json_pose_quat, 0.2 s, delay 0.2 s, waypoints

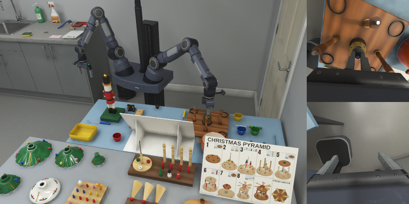R 271 -378 892, 0 0 -100, 0 -100 0, 110. L 286 691 860, 0 0 -100, 87 50 0, 14. Base. Camera 1588 1106 1902, -69 -44 -58, -50 86 -6
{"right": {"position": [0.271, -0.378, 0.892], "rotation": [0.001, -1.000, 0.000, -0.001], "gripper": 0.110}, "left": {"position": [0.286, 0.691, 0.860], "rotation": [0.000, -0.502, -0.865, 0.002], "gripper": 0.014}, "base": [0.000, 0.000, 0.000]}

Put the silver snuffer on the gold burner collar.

{"right": {"rotation": [0.000, -1.000, 0.000, 0.001]}, "left": {"position": [0.286, 0.691, 0.850], "rotation": [0.000, -0.502, -0.865, 0.000], "gripper": 0.000}, "base": [0.000, -0.001, 0.000]}
